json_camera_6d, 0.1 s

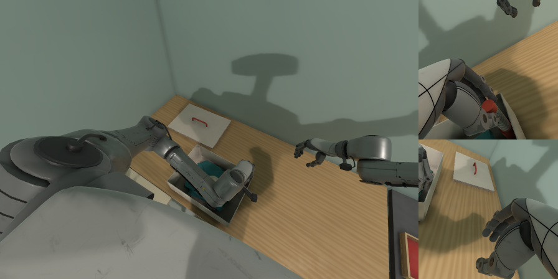R 411 89 689, -8 63 78, -53 -69 50, 37, tips 14 24 134, 25 78 135, 6 78 135, -11 78 132. L 173 174 722, 20 52 83, -49 79 -38, 17, tips 16 -32 134, 25 -65 136, 7 -66 136, -11 -60 131. Base. Head 28 54. Camera 812, 0 -58 -81
{"right": {"position": [0.411, 0.089, 0.689], "rotation": [-0.846, 0.366, -0.388, -0.527, -0.689, 0.498], "gripper": 0.037, "thumb": [0.014, 0.024, 0.134], "index": [0.025, 0.078, 0.135], "middle": [0.006, 0.078, 0.135], "ring": [-0.011, 0.078, 0.132]}, "left": {"position": [0.173, 0.174, 0.722], "rotation": [0.849, 0.331, -0.411, -0.489, 0.786, -0.377], "gripper": 0.017, "thumb": [0.016, -0.032, 0.134], "index": [0.025, -0.065, 0.136], "middle": [0.007, -0.066, 0.136], "ring": [-0.011, -0.060, 0.131]}, "base": [0.000, 0.000, 0.000], "head": [0.489, 0.943]}

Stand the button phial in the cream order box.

{"right": {"position": [0.411, 0.089, 0.689], "rotation": [-0.846, 0.366, -0.388, -0.527, -0.689, 0.498], "gripper": 0.038, "thumb": [0.014, 0.024, 0.134], "index": [0.024, 0.078, 0.136], "middle": [0.007, 0.078, 0.135], "ring": [-0.011, 0.078, 0.132]}, "left": {"position": [0.173, 0.176, 0.725], "rotation": [0.849, 0.331, -0.412, -0.489, 0.786, -0.377], "gripper": 0.002, "thumb": [0.015, -0.040, 0.132], "index": [0.024, -0.060, 0.134], "middle": [0.007, -0.063, 0.135], "ring": [-0.011, -0.060, 0.131]}, "base": [0.000, 0.000, -0.001], "head": [0.488, 0.943]}
